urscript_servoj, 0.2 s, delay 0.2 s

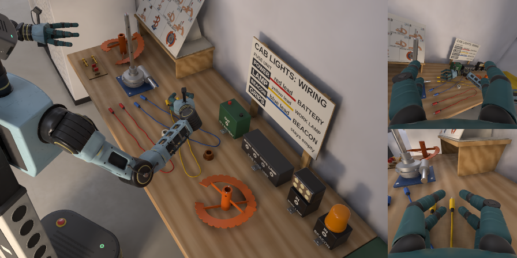R joints 20 23 -1 75 84 -53 22, 640 -236 45, 69 65 -32, 68 -73 0, 24, tips 19 -20 131, 19 20 131, -19 19 131, -19 -20 131. L joints 18 50 -2 141 -97 45 -77, 436 89 361, 53 -84 -7, -79 -53 31, 112, tips 19 66 131, 19 -66 131, -19 -66 131, -19 66 131. Torso joints 616. Base. Camera -453 -914 1180, 61 34 -72, 50 -87 1
servoj([0.3465, 0.3999, -0.0211, 1.3033, 1.4593, -0.9239, 0.3852]) # right
rq_move(201) # right
set_thumb([0.019, -0.020, 0.131]) # right
set_index([0.019, 0.020, 0.131]) # right
set_middle([-0.019, 0.019, 0.131]) # right
set_ring([-0.019, -0.020, 0.131]) # right
servoj([0.3114, 0.8662, -0.0349, 2.4523, -1.6868, 0.7872, -1.3427]) # left
rq_move(0) # left
set_thumb([0.019, 0.066, 0.131]) # left
set_index([0.019, -0.066, 0.131]) # left
set_middle([-0.019, -0.066, 0.131]) # left
set_ring([-0.019, 0.066, 0.131]) # left
set_torso([0.616])
set_base([0.000, 0.000, 0.0000])

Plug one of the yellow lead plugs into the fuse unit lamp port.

servoj([0.3533, 0.3906, -0.0252, 1.2837, 1.4592, -0.9181, 0.3700]) # right
set_index([0.019, 0.019, 0.131]) # right
set_middle([-0.019, 0.020, 0.131]) # right
set_base([0.000, 0.000, 0.0002])
